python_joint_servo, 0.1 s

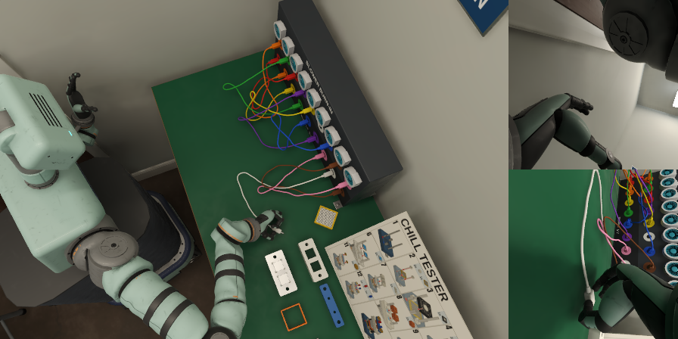R joints 76 98 -88 136 35 -71 71, 486 -378 805, 27 -58 -77, 91 43 0, 10, tips 14 24 91, 14 55 92, 5 36 63. L joints -29 23 -18 140 2 78 28, 253 228 983, 52 -50 69, -8 -84 -54, 81, tips 13 10 103, 18 -89 104, 3 -90 105. Torso joints 139. Base. Camera 332 -470 1875, 18 25 -95, 81 -59 0
right.servo_j([1.319, 1.715, -1.527, 2.367, 0.619, -1.241, 1.243])
right.gripper.move(0.010)
right.move_thumb(0.014, 0.024, 0.091)
right.move_index(0.014, 0.055, 0.092)
right.move_middle(0.005, 0.036, 0.063)
left.servo_j([-0.503, 0.396, -0.318, 2.448, 0.031, 1.359, 0.490])
left.gripper.move(0.081)
left.move_thumb(0.013, 0.010, 0.103)
left.move_index(0.018, -0.089, 0.104)
left.move_middle(0.003, -0.090, 0.105)
torso.move(0.139)
base.move(0.000, 0.000, 0.000)

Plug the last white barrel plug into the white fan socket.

right.servo_j([1.315, 1.712, -1.528, 2.365, 0.612, -1.242, 1.247])
right.move_thumb(0.014, 0.023, 0.090)
right.move_middle(0.005, 0.037, 0.062)
